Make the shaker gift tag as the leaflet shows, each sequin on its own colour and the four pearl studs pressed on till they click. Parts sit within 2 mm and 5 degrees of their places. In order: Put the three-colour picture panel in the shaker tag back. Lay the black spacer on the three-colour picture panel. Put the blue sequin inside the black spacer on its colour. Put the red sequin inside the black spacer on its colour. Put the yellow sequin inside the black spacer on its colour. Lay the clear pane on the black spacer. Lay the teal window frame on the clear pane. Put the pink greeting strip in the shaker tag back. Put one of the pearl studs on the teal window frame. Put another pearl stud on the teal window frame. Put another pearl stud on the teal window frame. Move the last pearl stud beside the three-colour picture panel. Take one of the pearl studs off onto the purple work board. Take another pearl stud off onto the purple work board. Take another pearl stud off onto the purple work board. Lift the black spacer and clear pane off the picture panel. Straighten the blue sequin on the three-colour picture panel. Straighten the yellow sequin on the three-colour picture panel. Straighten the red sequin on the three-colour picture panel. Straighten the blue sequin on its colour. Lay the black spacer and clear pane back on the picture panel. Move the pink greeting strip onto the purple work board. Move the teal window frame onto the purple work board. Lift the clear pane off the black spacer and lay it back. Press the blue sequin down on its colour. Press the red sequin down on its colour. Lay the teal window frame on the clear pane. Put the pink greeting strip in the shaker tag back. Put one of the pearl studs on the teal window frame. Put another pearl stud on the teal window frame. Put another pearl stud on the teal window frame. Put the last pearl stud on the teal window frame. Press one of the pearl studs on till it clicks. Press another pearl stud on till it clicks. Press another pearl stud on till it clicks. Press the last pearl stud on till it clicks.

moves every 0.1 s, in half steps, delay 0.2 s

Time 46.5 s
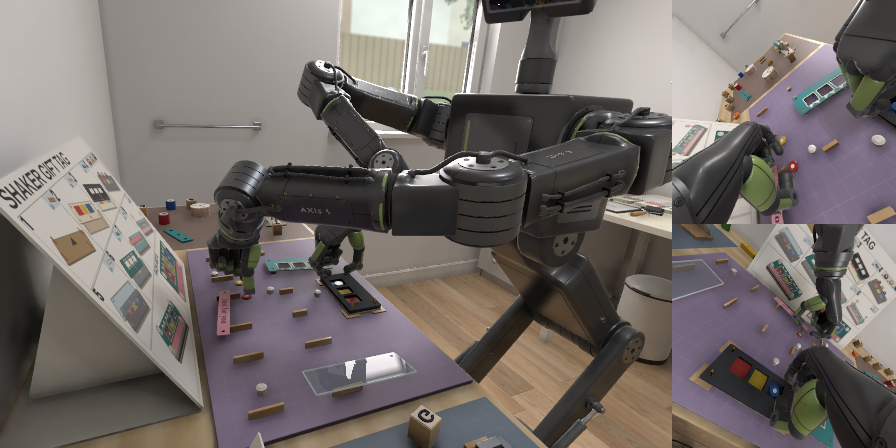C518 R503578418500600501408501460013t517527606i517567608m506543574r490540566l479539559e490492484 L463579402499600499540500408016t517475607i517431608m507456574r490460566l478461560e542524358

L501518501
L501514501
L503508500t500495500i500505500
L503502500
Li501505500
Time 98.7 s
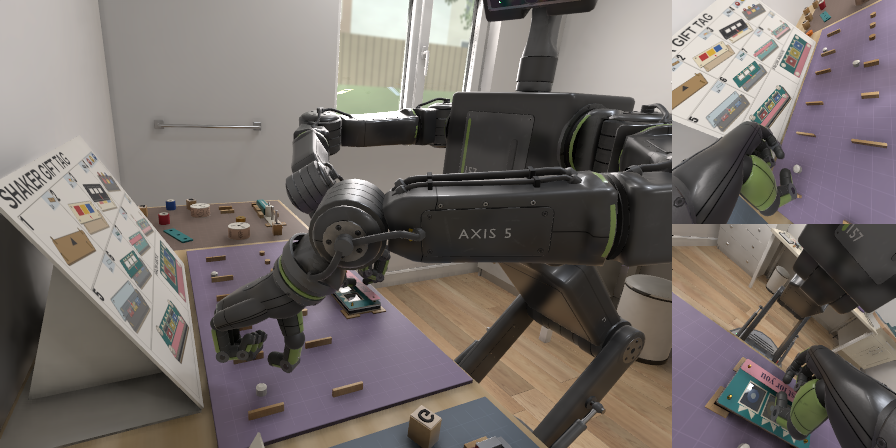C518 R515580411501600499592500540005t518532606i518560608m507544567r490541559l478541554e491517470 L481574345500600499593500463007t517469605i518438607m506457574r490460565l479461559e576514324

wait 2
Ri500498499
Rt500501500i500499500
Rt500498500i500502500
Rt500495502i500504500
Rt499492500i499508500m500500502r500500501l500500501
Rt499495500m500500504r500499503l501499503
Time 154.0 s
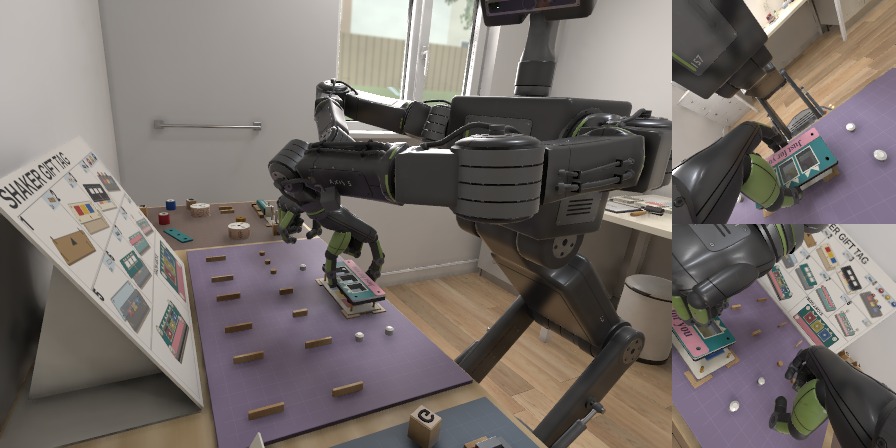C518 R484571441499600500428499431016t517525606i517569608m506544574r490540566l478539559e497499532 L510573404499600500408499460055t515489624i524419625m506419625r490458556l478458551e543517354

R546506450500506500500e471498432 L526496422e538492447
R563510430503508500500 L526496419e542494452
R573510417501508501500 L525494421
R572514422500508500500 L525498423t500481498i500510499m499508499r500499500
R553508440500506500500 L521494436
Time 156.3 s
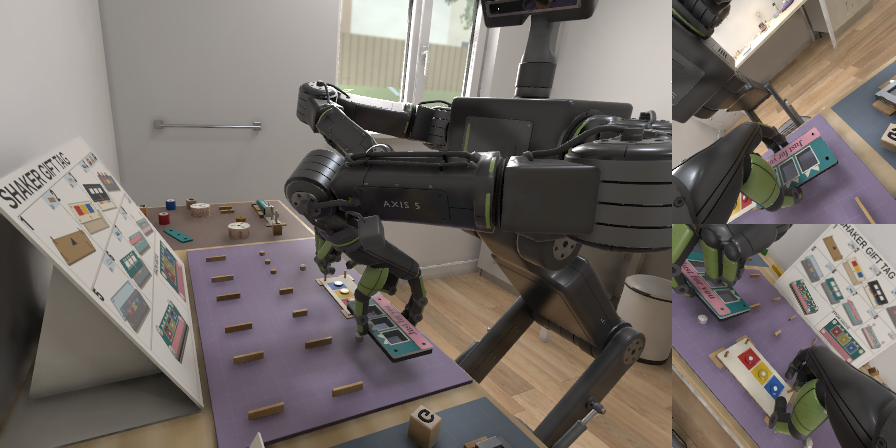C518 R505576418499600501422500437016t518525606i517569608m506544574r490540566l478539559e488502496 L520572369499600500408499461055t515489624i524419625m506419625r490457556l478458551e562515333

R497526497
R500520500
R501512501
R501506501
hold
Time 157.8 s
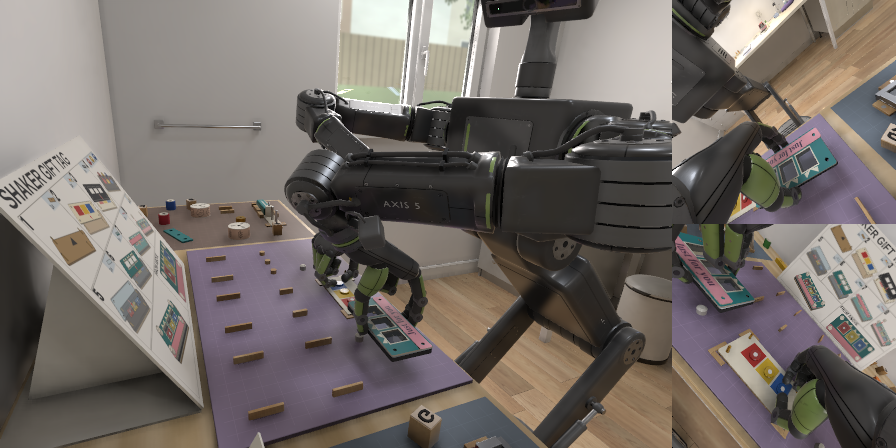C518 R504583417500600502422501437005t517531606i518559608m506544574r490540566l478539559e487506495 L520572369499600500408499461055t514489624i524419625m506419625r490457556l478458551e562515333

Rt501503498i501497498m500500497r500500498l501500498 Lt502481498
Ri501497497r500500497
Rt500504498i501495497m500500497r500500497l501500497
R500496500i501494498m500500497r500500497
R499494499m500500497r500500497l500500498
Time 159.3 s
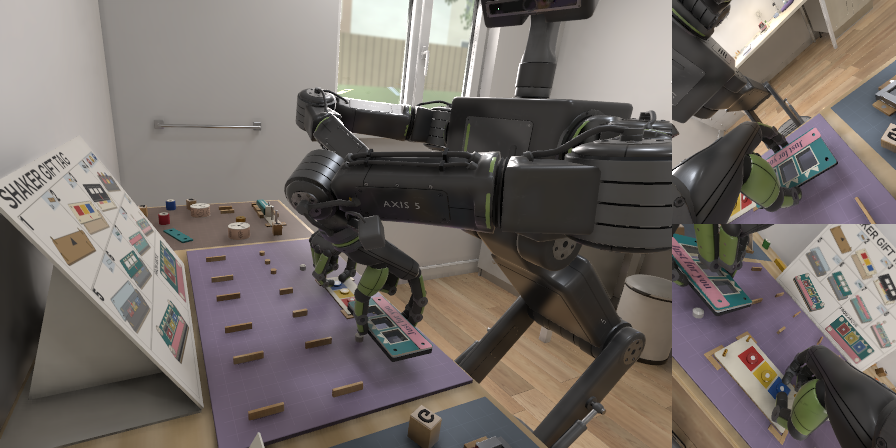C518 R502582416500600502422501437005t518532607i518559609m507545565r490541558l478541552e487506495 L520572369499600500408499461055t514489624i524419625m506419625r490457556l478458551e562515333

Rt500499500i500501500r500499500
Rt500496501i500503500r500499501
Rt500494500i500506500
Ri499508500m500499504r500500502l501498502
Ri499506499m500500506l500499503
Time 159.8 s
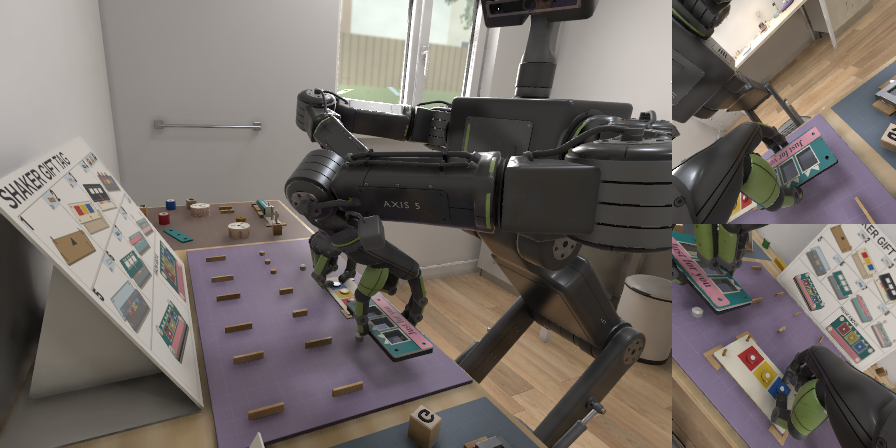C518 R502582416500600502422501437008t518530607i519561609m507545565r490541558l478541552e487506495 L520572369499600500408499461055t516489624i524419625m506419625r490457556l478458551e562515333

Ri499503499m500500506r500501504
Rm500500505r500500504l500500502
R501494501m500499504l500500502
R501490501t499499500r500500502
R501484501r500500502l500500502 Lt500481498m500508498
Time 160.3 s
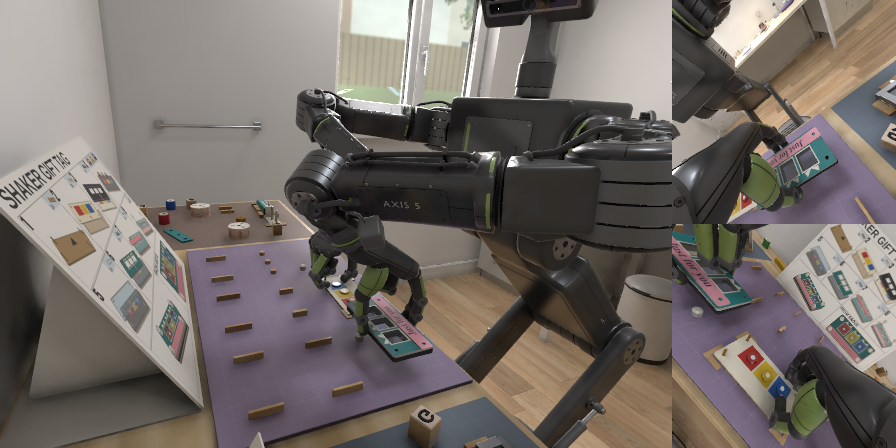C518 R502582416500600502422501437015t518526607i517568608m507544572r490541563l478540556e487506495 L520572369499600500408499461055t516489624i524419625m506419625r490457556l478458551e562515333

R501480501
R506478494
R510480487r500500501l501500501
R517486477e501488470
R521492473e504492459
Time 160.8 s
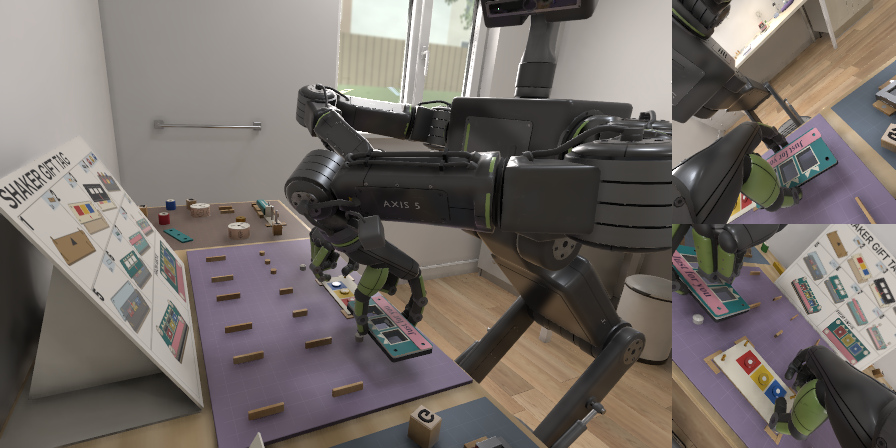C518 R503578415500600502422501437016t517525607i517568608m507543574r490541565l478540558e487504495 L520572369499600500408499461055t515489624i524419625m506419625r490457556l478458551e562515333

R518496476499502501500l500499501 L501498501
R511498486
R506498494
hold
hold
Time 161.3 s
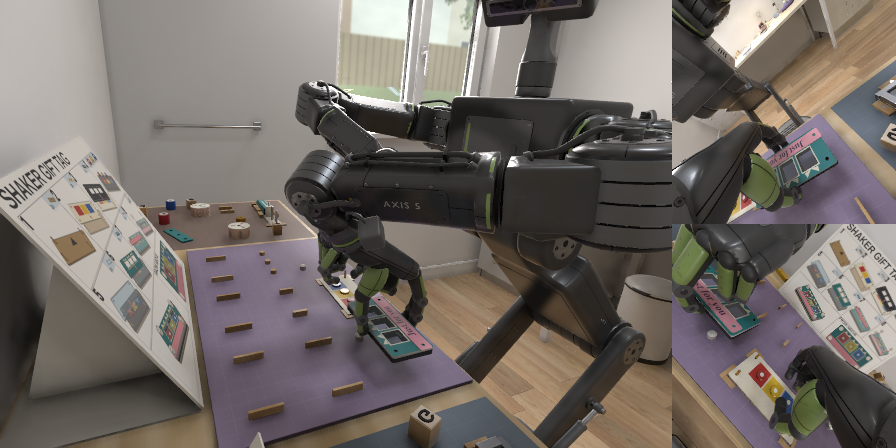C518 R507577410499600501422500438016t517525607i517568608m507543574r490541566l479539559e488502487 L520572369499600500408499461055t515489624i524419625m506419625r490457556l478458551e562515333

hold
hold
R500512503500498500500
R499524501
R499524501
R501516501
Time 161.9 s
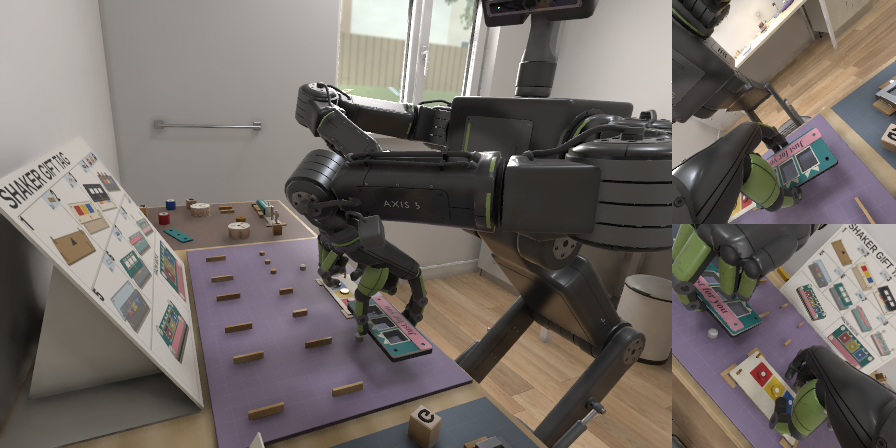C518 R507579410499600501422500437016t517525607i517568608m507543574r490541566l479539560e488503487 L520572369499600500408499461055t515489624i524419625m506419625r490457556l478458551e562515333

R501510501
R501506501
hold
hold
Rt500505499i500495500
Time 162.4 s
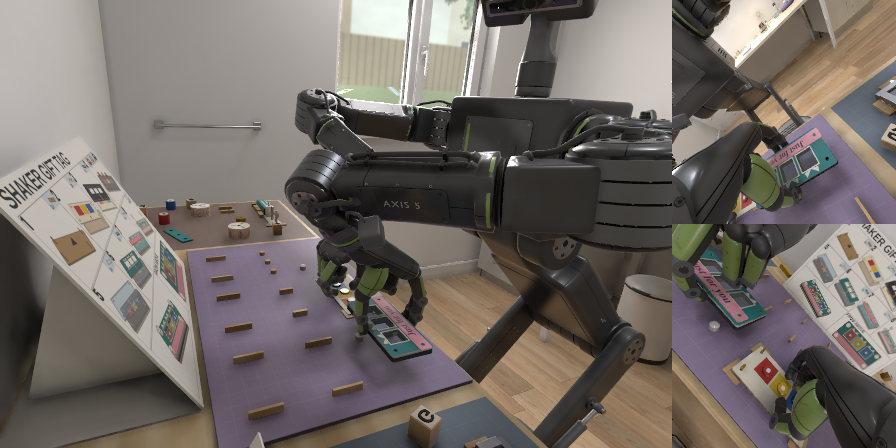C518 R506583410499600501422500437016t517525607i517568608m507543574r490541566l479539560e488506486 L520572369499600500408499461055t515489624i524419625m506419625r490457556l478458551e562515333

hold
Rt501505500i501495500
Ri501495500
Ri500501500
Rt500502500i500502500
Rt500503500
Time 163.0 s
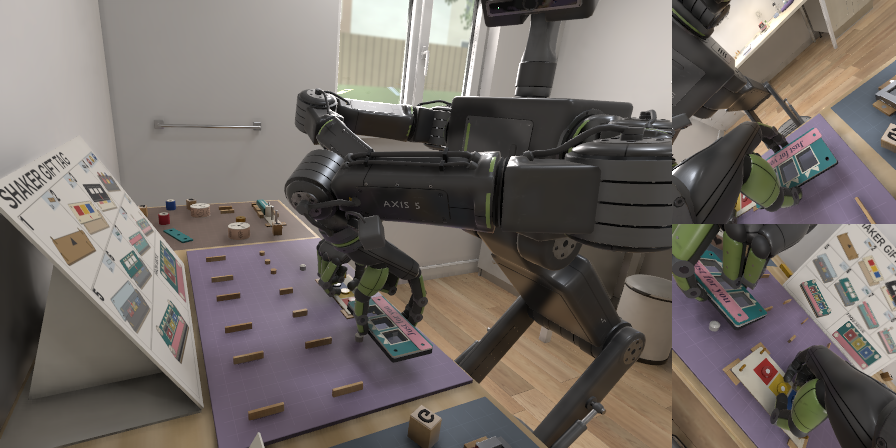C518 R506583410499600501422500437007t518530606i518562608m507543574r490541566l479539560e488506486 L520572369499600500408499461055t515489624i524419625m506419625r490457556l478458551e562515333

Rt500504500
Rt500504500
hold
Rt500499500
Rt500499499i500497499m500500499r500500499l500500499
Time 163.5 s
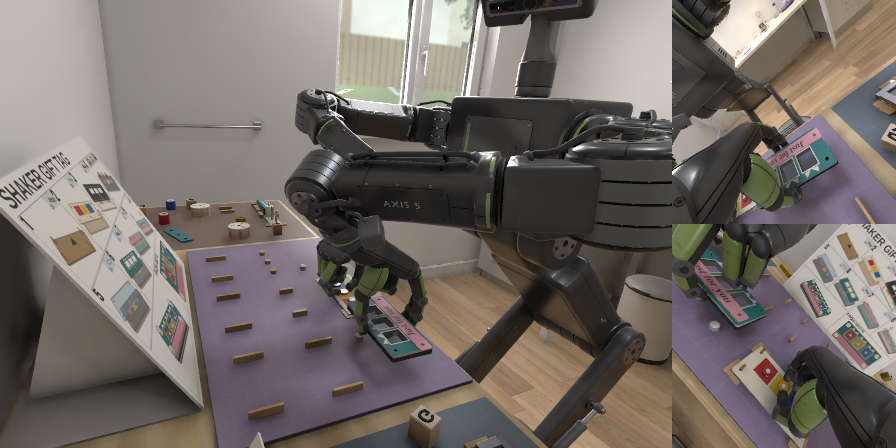C518 R506583410499600501422500437004t518535607i518564608m507543574r490541566l479539560e488506486 L520572369499600500408499461055t515489624i524419625m506419625r490457556l478458551e562515333

Rt500500498m500500497r500500497l501500497
Ri500497499
Rt500502499i500498499m500500497r500500497l501501497
Rt500501500i500499500m500500497r500500497
Rm500500497l500501498
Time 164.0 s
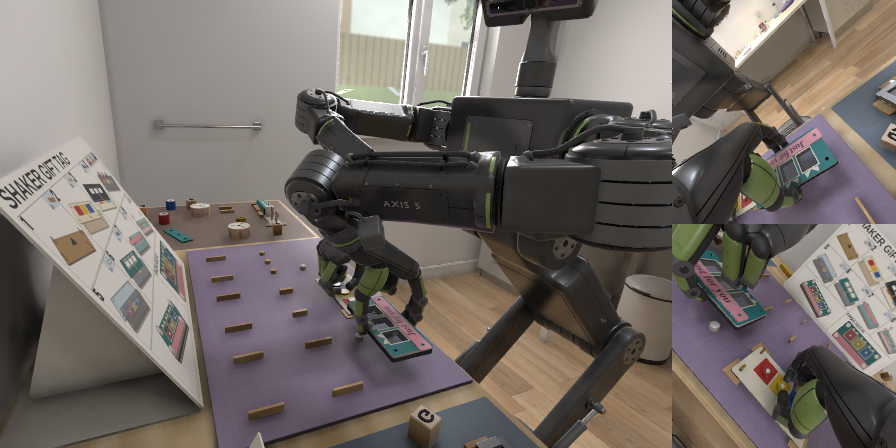C518 R506583410499600501422500437003t518534605i518562607m507543571r490541563l479539557e488506486 L520572369499600500408499461055t515489624i524419625m506419625r490457556l478458551e562515333

Rr499501498
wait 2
Ri500498500
hold
Rt500502499
hold
Rm500501499
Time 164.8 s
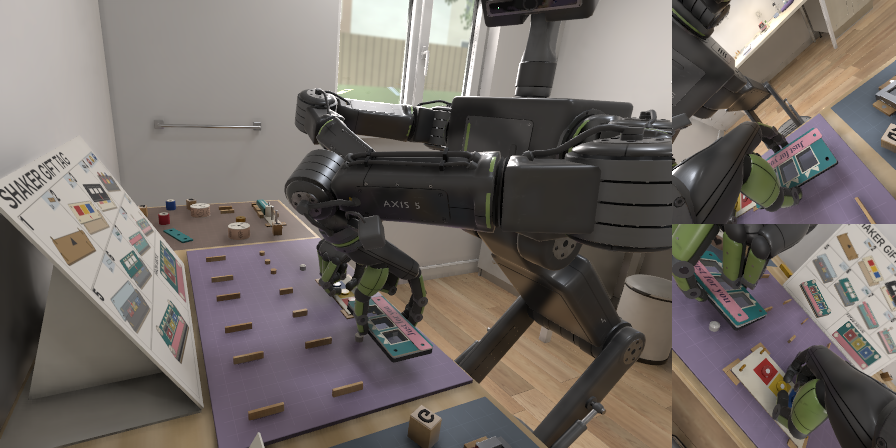C518 R506583410499600501422500437003t518534606i518562607m507543568r490541560l479540554e488506486 L520572369499600500408499461055t515489624i524419625m506419625r490457556l478458551e562515333

hold
Rr500500499
Ri500498499l500500499
hold
Rm500500499r500501499
hold
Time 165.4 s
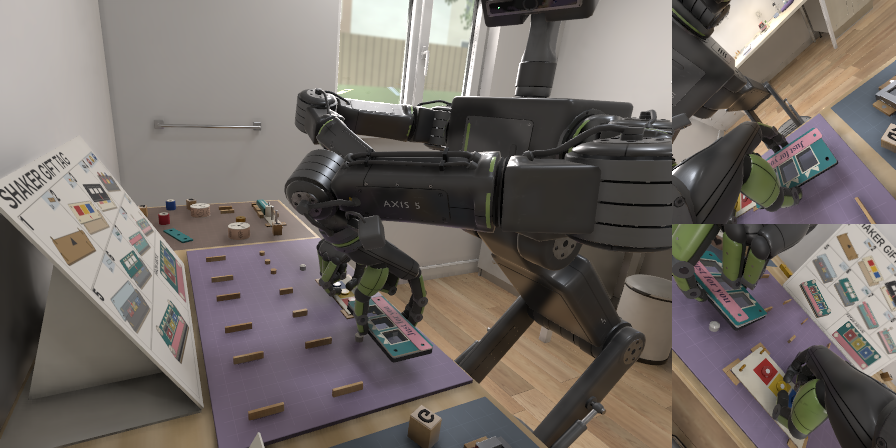C518 R506583410499600501422500437004t518534606i518562607m507544567r490541560l478540554e488506486 L520572369499600500408499461055t515489624i524419625m506419625r490457556l478458551e562515333

Rt500501500i500499500m500499500r500500501
Rt500499500i500501500m500500501r500499501 Lt502481498i498510499
Rt500496500i500503500
Rt500494500i499506500
Rt500494501m500500502r500500502l500500502
Rt500496500m500499504l501498503
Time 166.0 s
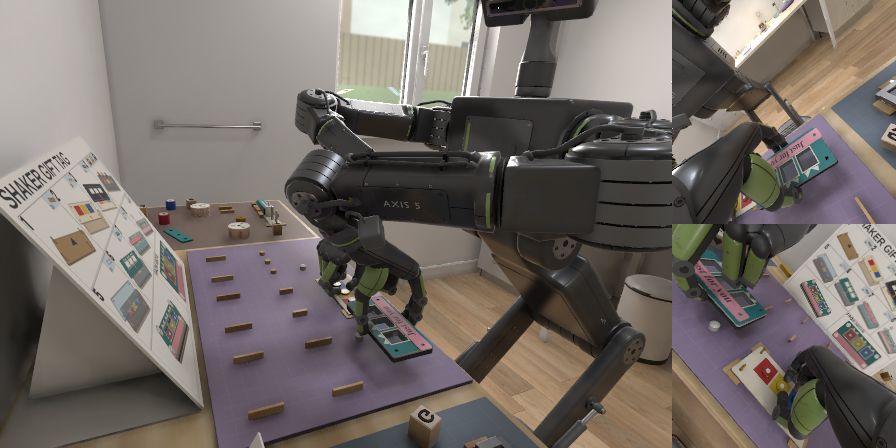C518 R506583410499600501422500437007t517532606i518564607m507544567r490541560l478540554e488506486 L520572369499600500408499461055t515489624i523419625m506419625r490457556l478458551e562515333

Rm500499505r500500504l501498503
Rm500500504r500499503l501499503
R501494501t500499500m500500503r500500502
R501490501t500498500i500501500r500500502
R501484501l500500501
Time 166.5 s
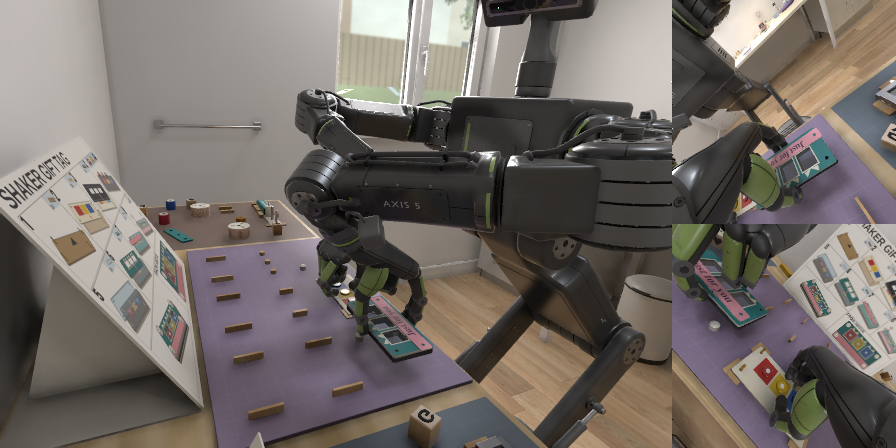C518 R506583410499600501422500437013t518527606i517568607m507543573r490540564l479538558e488506486 L520572369499600500408499461055t516489624i523419625m506419625r490457556l478458551e562515333

R500478500l500500501
R504476493
R508478486
R514484474 Lt500481498i500510499
R517490469
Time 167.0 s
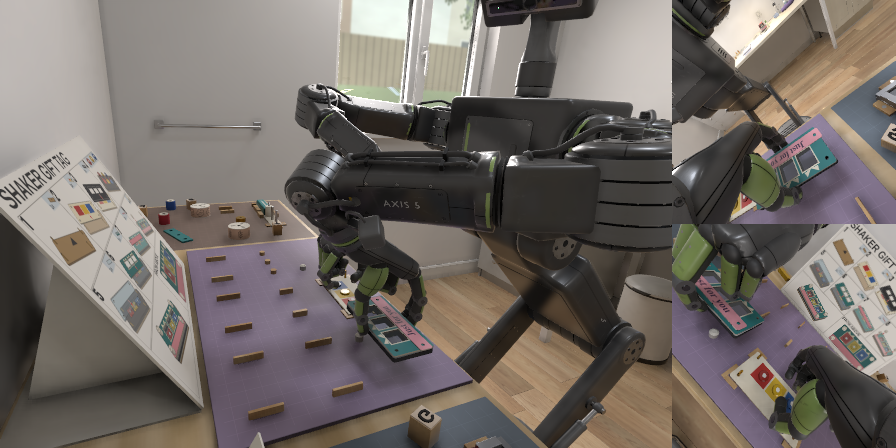C518 R507578409499600501422500437016t518525606i517569607m507543574r490540566l479539559e488504486 L520572369499600500408499461055t516489624i523419625m506419625r490457556l478458551e562515333

R515496473
R511498483
hold
hold
R500500503
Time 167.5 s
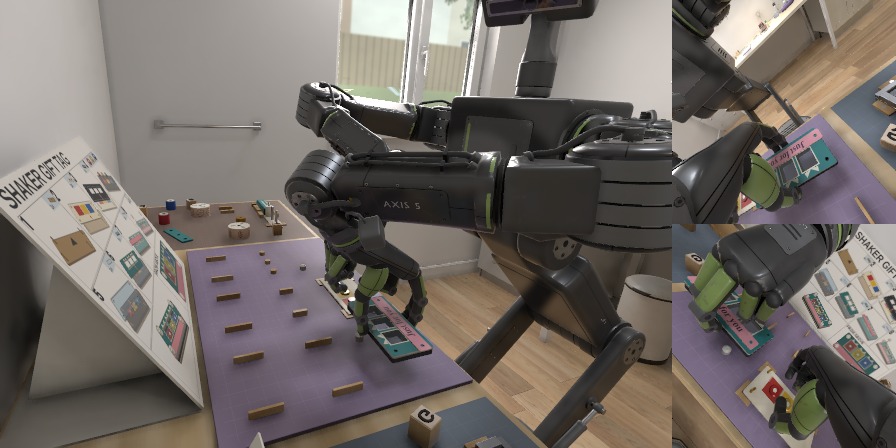C518 R510577402499600501422500437016t518525606i517569607m507543574r490540566l479539559e489503479 L520572369499600500408499461055t515489624i524419625m506419625r490457556l478458551e562515333

hold
hold
hold
R503512500
R501524499
R503526500
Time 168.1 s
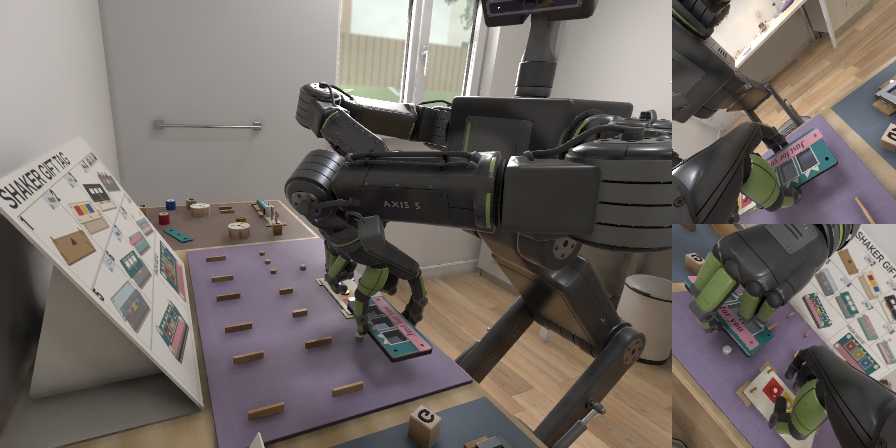C518 R510577402499600501422500437016t518525606i517569607m507543574r490540566l479539559e489503479 L520572369499600500408499461055t515489624i524419625m506419625r490457556l478458551e562515333

R501516501
R500510503
R500506503
hold
hold
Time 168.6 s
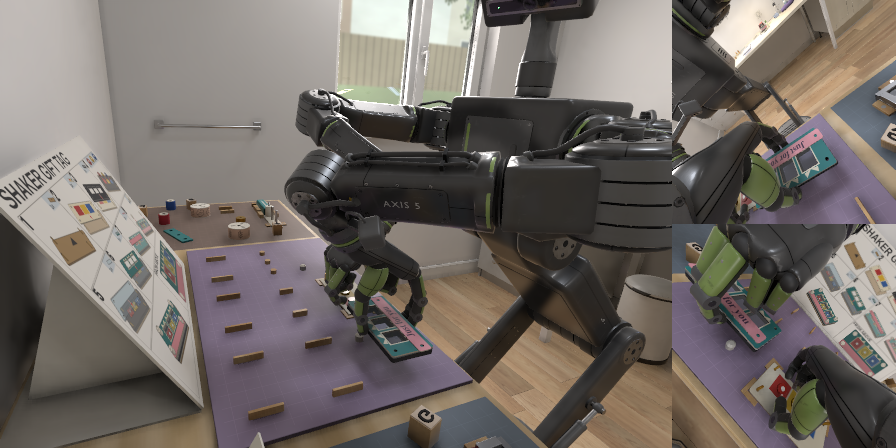C518 R510583402499600501422500437016t518525606i517569607m507543574r490540566l479539559e489507477 L520572369499600500408499461055t515489624i524419625m506419625r490457556l478458551e562515333

Rt500505501i500496501
hold
Rt500504500i501496500
Rt500502500i501495500
Ri501495500
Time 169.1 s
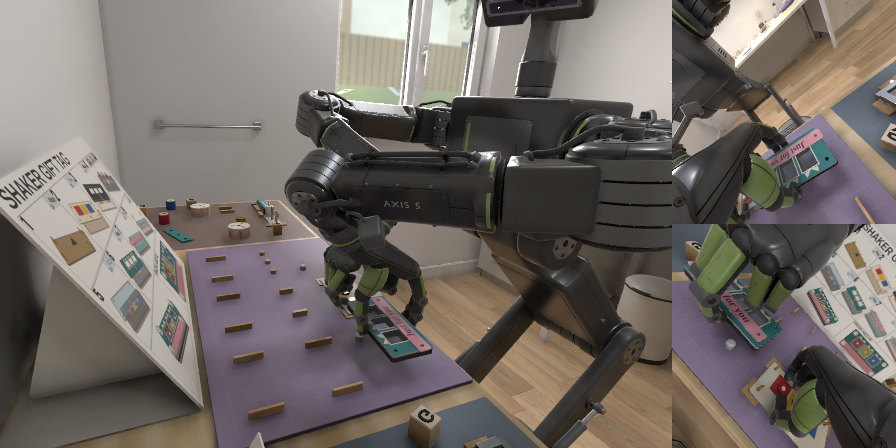C518 R510583402499600501422500437010t518529607i517565608m507543574r490540566l479539559e489507477 L520572369499600500408499461055t515489624i524419625m506419625r490457556l478458551e562515333

Rt500502500i500501500
Rt500503500
Rt500503500i499503500
Rt500503500
Rt500503500
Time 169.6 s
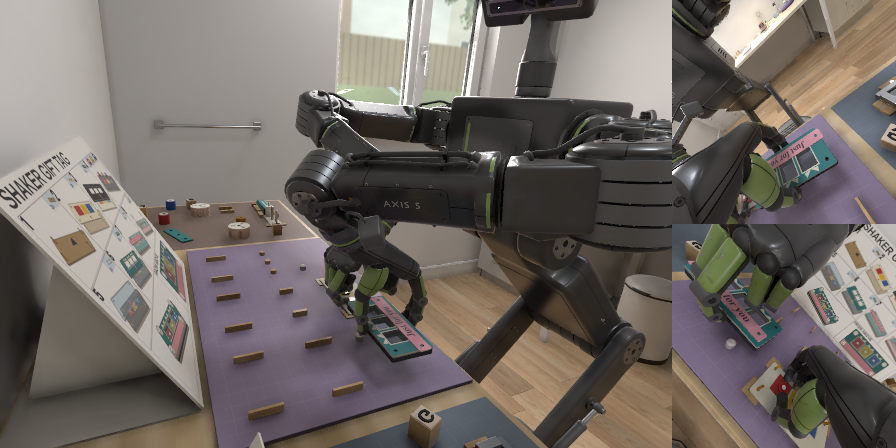C518 R510583402499600501422500437006t518533607i518564607m507543574r490540566l479539559e489507477 L520572369499600500408499461055t515489624i524419625m506419625r490457556l478458551e562515333

Rt500503500
Rt500499500
Rt500499499i500498500m500500499
Rt500501498i500496499m500500497r500500497l501501498
hold
Rm500500497r500500497l501500497
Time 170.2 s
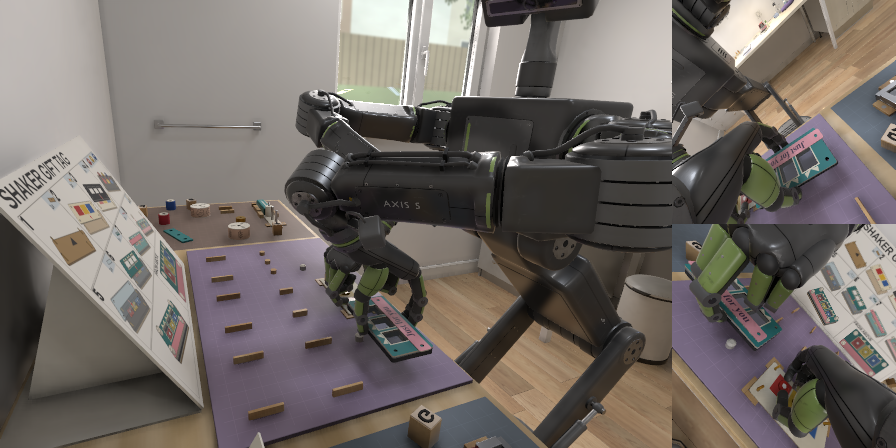C518 R510583402499600501422500437004t518534607i518564607m507543574r490540566l479539559e489507477 L520572369499600500408499461055t515489624i524419625m506419625r490457556l478458551e562515333

Ri500497499m500500497r500500497l500500498
Rm500500497l500500498
Rt500503499m500500497r500500497l500500498
Rt501503499m500500497r500500497l500501498
Rm500500497l500501498
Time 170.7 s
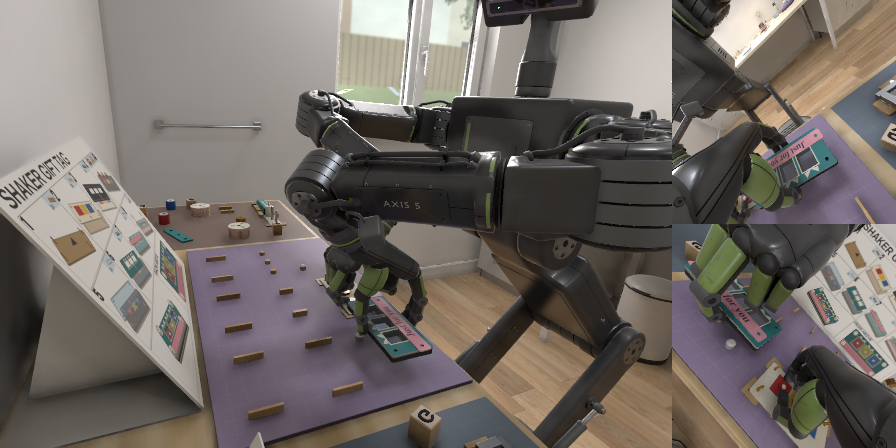C518 R510583402499600501422500437004t517534606i518562607m507543569r490540561l479539555e489507477 L520572369499600500408499461055t515489624i524419625m506419625r490457556l478458551e562515333

Rm500501498r500501498
hold
hold
Rr499501499l500501499 Lt502481498
hold
hold
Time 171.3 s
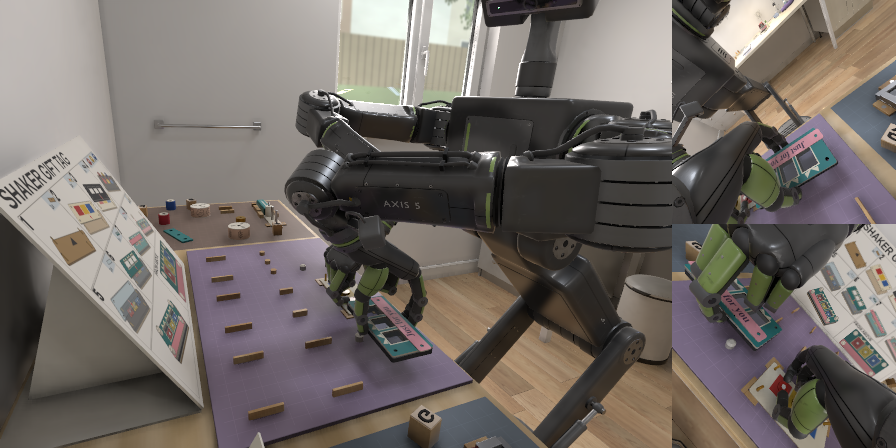C518 R510583402499600501422500437004t518534606i518562607m507544565r490541558l479540553e489507477 L520572369499600500408499461055t515489624i524419625m506419625r490457556l478458551e562515333

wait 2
R501498501
R503498503
hold
R504498501
hold
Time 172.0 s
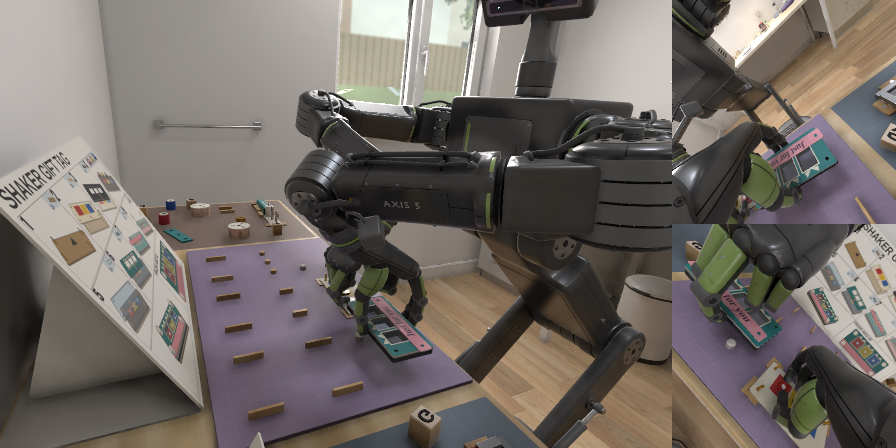C518 R510583402499600501422500437004t518534606i518562607m507544565r490542557l478541552e489507477 L520572369499600500408499461055t515489624i524419625m506419625r490457556l478458551e562515333

hold
Rt500501500i500499500
Rt500499500i500501500
Rt500496500i500503500
Rt500495500i500505500
Rt499494500i499504500m500499503r500500502l500500502
Rm500499505r500499504l500500503
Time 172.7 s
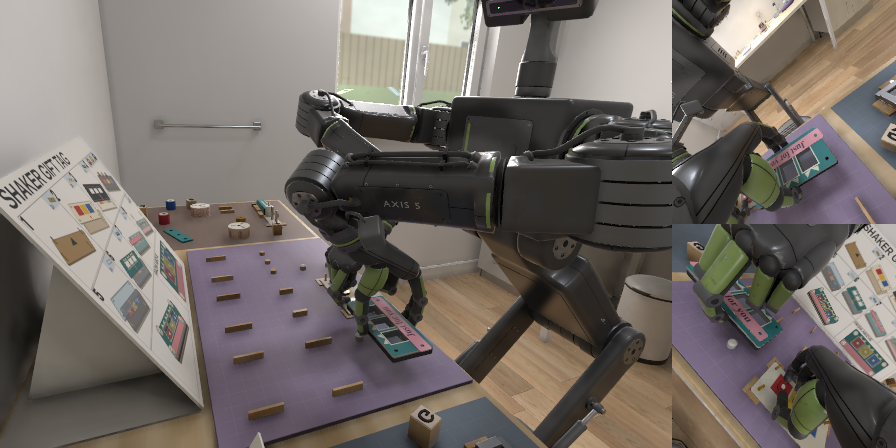C518 R511583402499600501422500437007t518532606i518564607m507544565r490542557l478541552e489507477 L520572369499600500408499461055t515489624i524419625m506419625r490457556l478458551e562515333

Rm500500506l500500503
Rt500498500m500500506r501497504l501498504
R500494503r501498503
R500490503t500498500i500501500r500499503l500500502
R501484501l500500502
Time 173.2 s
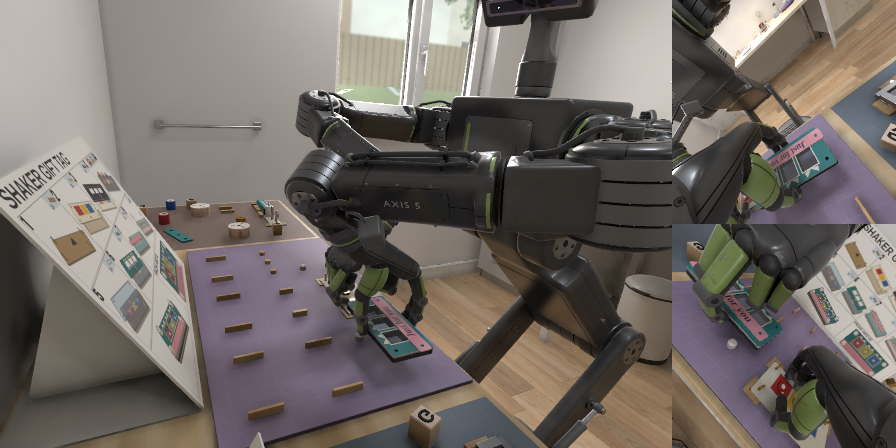C518 R511583402499600501422500437013t517527606i517567607m507543572r490539562l478540557e489507477 L520572369499600500408499461055t515489624i524419625m506419625r490457556l478458551e562515333

R500480503
R493476516r500501501
R486478531m499500501r500501501
R479484552r500501501
R471492567
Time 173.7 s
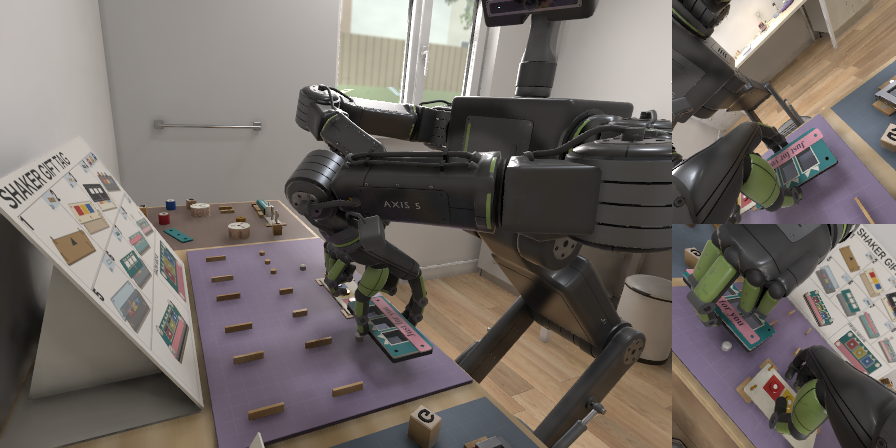C518 R509578404499600501422500437015t517525606i517568607m507543574r490540565l478540559e489504479 L520572369499600500408499461055t515489624i524419625m506419625r490457556l478458551e562515333

R475496557
R485498538
R494500517
hold
hold
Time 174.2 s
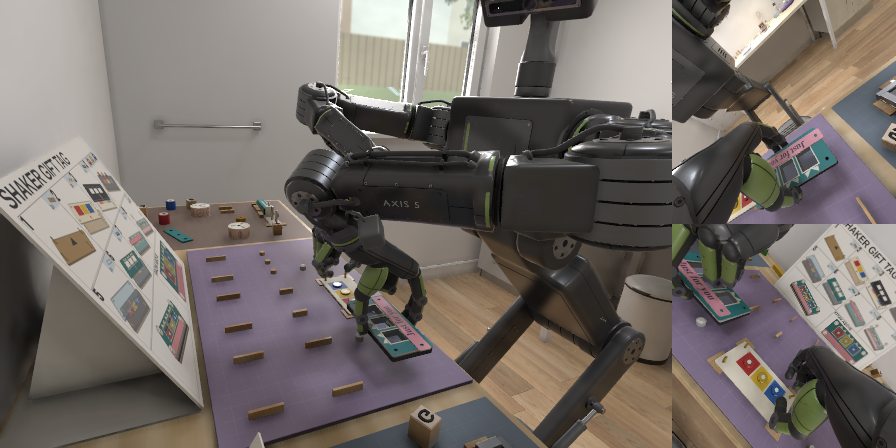C518 R503577417499600501422500437015t517525606i517568607m506543574r490540566l478540559e488502495 L520572369499600500408499461055t515489624i524419625m506419625r490457556l478458551e562515333

R501498501
hold
hold
R500508500
R500520497500502500500
R501522499
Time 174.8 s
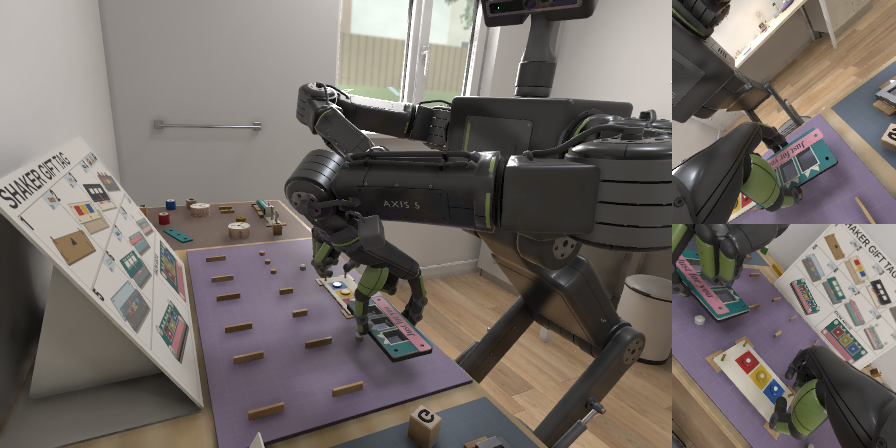C518 R503577417499600501422500437015t517525606i517568607m506543574r490540566l478540559e488502496 L520572369499600500408499461055t515489624i524419625m506419625r490457556l478458551e562515333

R501514501
R501508501
R501506501
hold
hold
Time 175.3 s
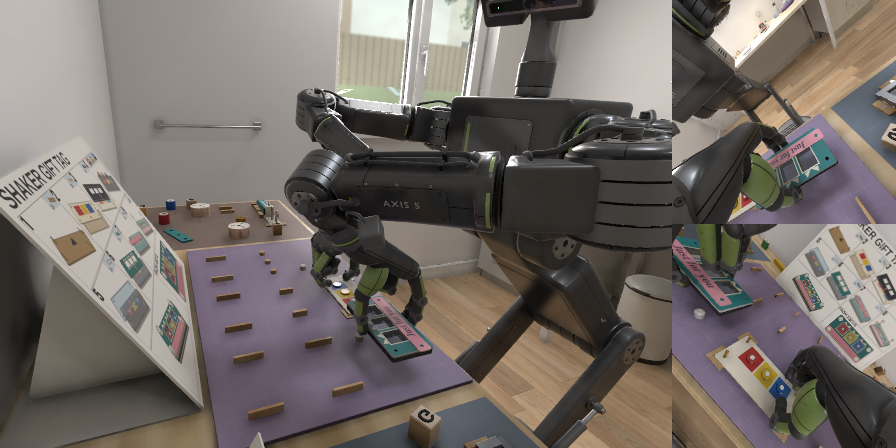C518 R503582416499600501422500438015t517525606i517568607m506543574r490540566l478540559e487506494 L520572369499600500408499461055t515489624i524419625m506419625r490457556l478458551e562515333

Rt500505500i500496500
hold
Ri500496500
Ri500495500
Rt500501500
Rt500502500i500495500 Lt500481498
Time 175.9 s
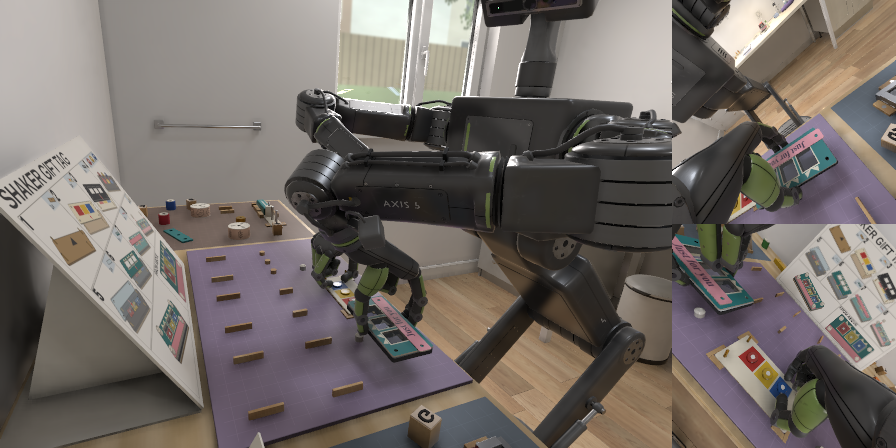C518 R503582416499600501422500438009t517530606i517565607m506543574r490540566l478540559e487506494 L520572369499600500408499461055t515489624i524419625m506419625r490457556l478458551e562515333

Rt500503500i500495500
Rt500503500i500495500
Rt501503500i501495500
Rt501500499i501498498m500500499
Rt501502498i501496497m500500497r500500497l501500498
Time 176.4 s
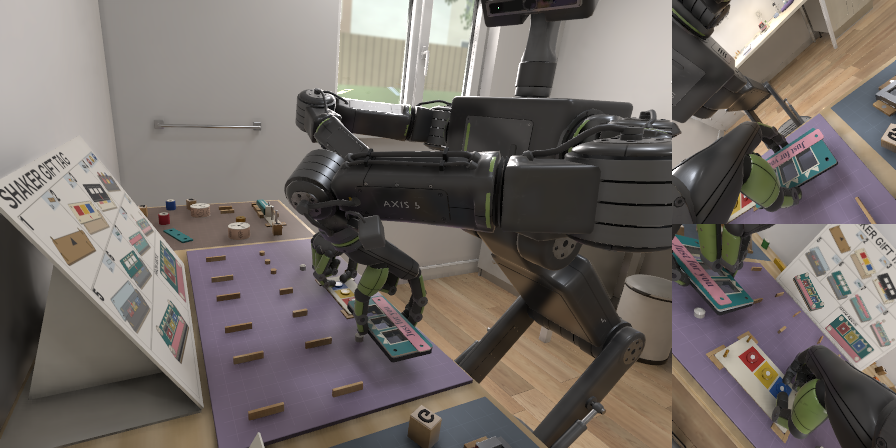C518 R503582416499600501422500438004t517532606i518560609m506543574r490540566l478540559e487506494 L520572369499600500408499461055t514489624i524419625m506419625r490457556l478458551e562515333

hold
Rt500503499i500496499m501500497r500500497l501500497
Rm501500497r500500497
Rt500503502i500498502m500500503r500500503l500499503
Rt499503502i500497502
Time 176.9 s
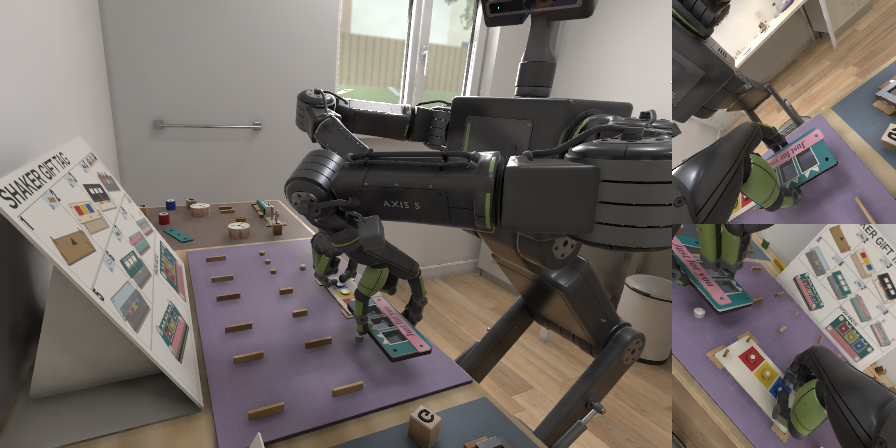C518 R503582416499600501422500438000t518535605i519555606m506543571r490540563l479540557e487506494 L520572369499600500408499461055t514489624i524419625m506419625r490457556l478458551e562515333

Rt499503501i500497501l500500503
Rt500503501i500501500 Lt502481498
Rt500503500m500501501
Rt500503501
Rt500499500i500498499
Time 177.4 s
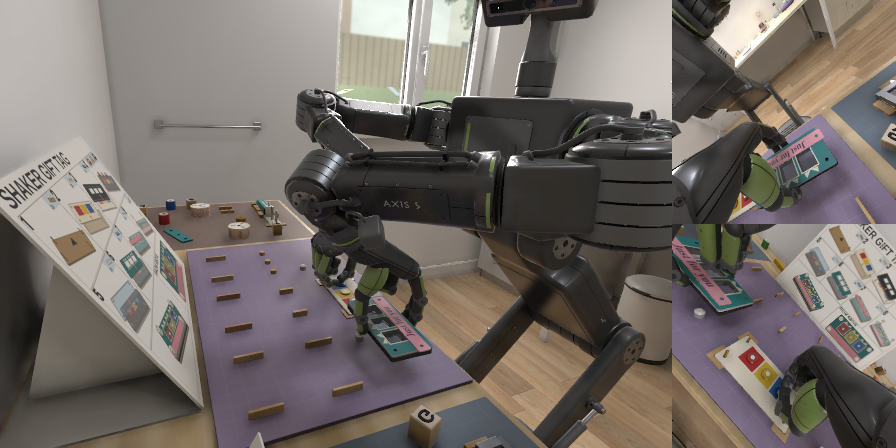C518 R503582416499600501422500438000t517539606i519553608m506543574r490540566l479539560e487506494 L520572369499600500408499461055t514489624i524419625m506419625r490457556l478458551e562515333

Rt501501499i501495498m500500498r500500498l500500498
Ri501494498m500500497r500500497l501500497
Rm500500497r500500497
Rt500502499m500500497r500500497l501500497
Rt500503499m500500497r500500497
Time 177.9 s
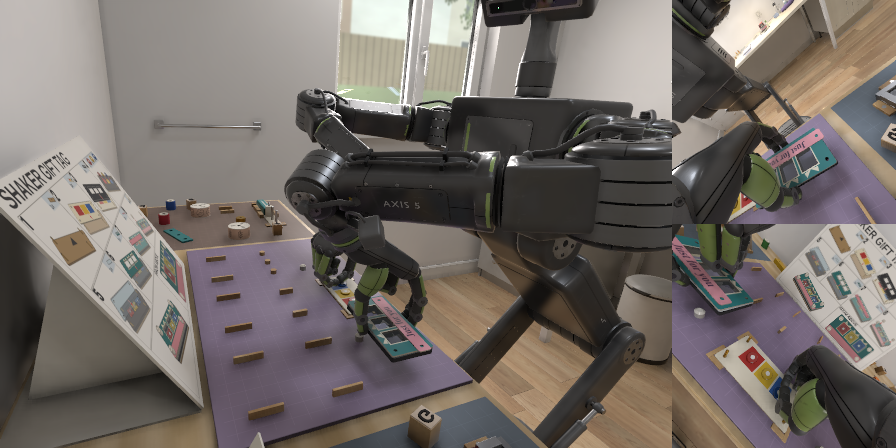C518 R503582416499600501422500438000t518541605i519552608m506544572r490540564l479539558e487506494 L520572369499600500408499461055t515489624i524419625m506419625r490457556l478458551e562515333

Rm500500497r500500497l500500498
Rm500500497r500501497l500501498
Rm500500497
Rm500500497l500501498
Rm500501498r500501499
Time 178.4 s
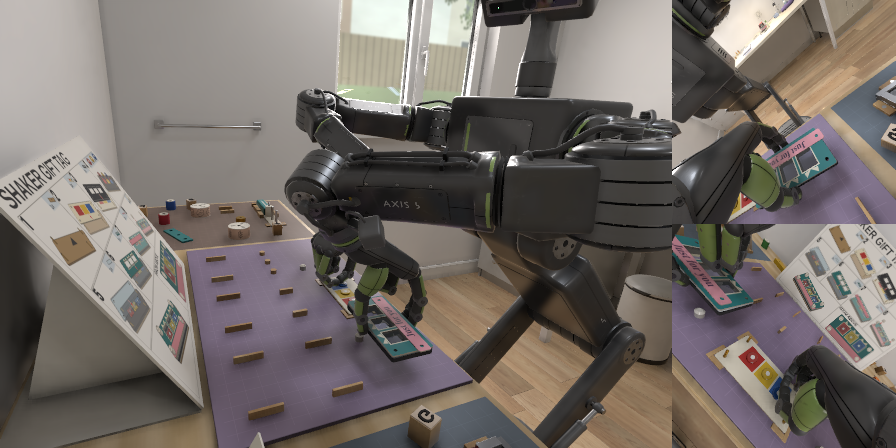C518 R503582416499600501422500438000t517541605i519552608m506544568r490540560l479540554e487506494 L520572369499600500408499461055t515489624i524419625m506419625r490457556l478458551e562515333

Rl500501499
Rr499501499
Rr499501499
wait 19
Lt503481498
hold
hold
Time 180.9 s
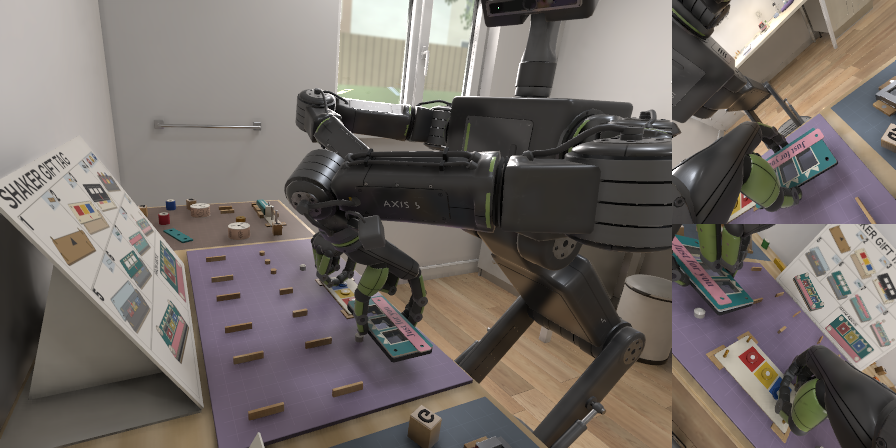C518 R503582416499600501422500438000t517541605i519552608m506545565r490542557l478541552e487506494 L520572369499600500408499461055t515489624i524419625m506419625r490457556l478458551e562515333

hold
R501496501
R501492501
R501488501t500498500i500501499m500500502r500500502l501500501
R501484501t500491502i499510500m500498504l500500503 Lt500481498
R506482503t500486501i498516500m500497506r500500505l500499504
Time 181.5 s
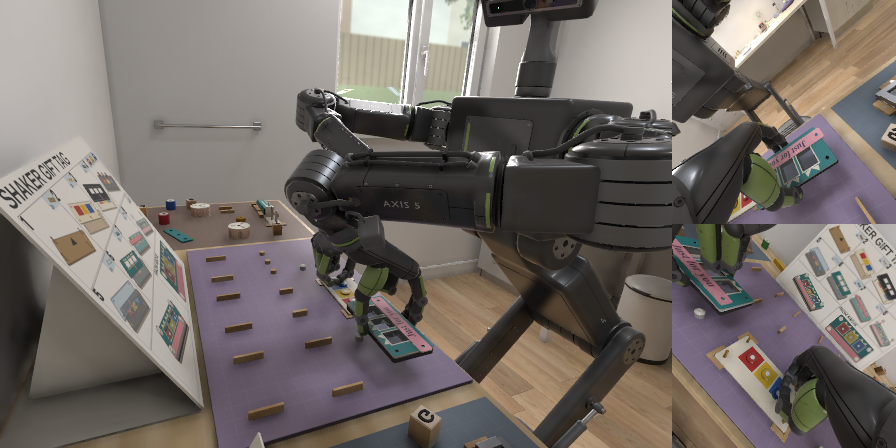C518 R503582416499600501422500438000t517541605i519552608m506545565r490542557l478541552e487506494 L520572369499600500408499461055t516489624i524419625m506419625r490457556l478458551e562515333

R507480504t500487501i498514500m500500507r500499503e501482501
R509482506r500499503
R507486504t500497500m500501503r500500502l500500502
R504492504r500500502
Rr500500502
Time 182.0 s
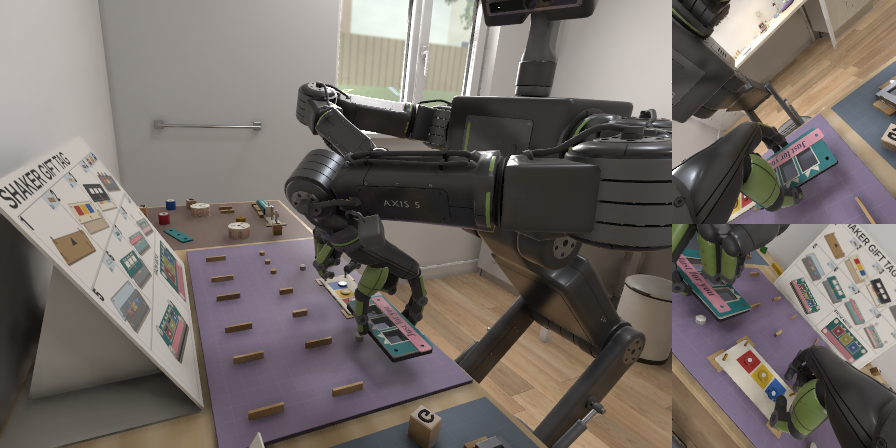C518 R504578417499600501422500438014t517526607i517568608m507543573r490541562l478540556e488502495 L520572369499600500408499461055t515489624i524419625m506419625r490457556l478458551e562514333

R501498501
Rr500500501l501499501
Rr500499501
hold
R503500500l500499501
R507512501
R510526501499498501500
